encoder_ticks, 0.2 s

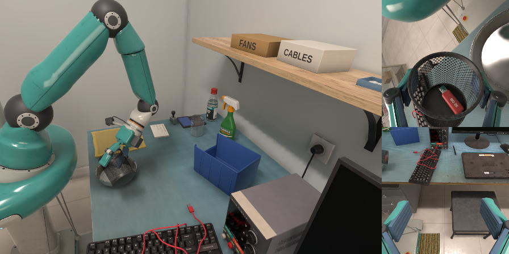R joints -1 29 93 47 66 65, 515 -35 357, 1 88 -47, 100 2 5, 96. L joints 94 19 129 18 57 -68, 104 379 122, 29 -65 -70, -57 48 -67, 77. Torso joints 550. Camera 729 370 602, -79 37 -49, 40 91 5
2033,2377,3108,2583,2793,2787,96,3120,2264,3513,2256,2700,1277,77,550

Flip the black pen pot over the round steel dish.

2032,2377,3108,2583,2793,2787,96,3166,2276,3515,2289,2674,1050,69,550
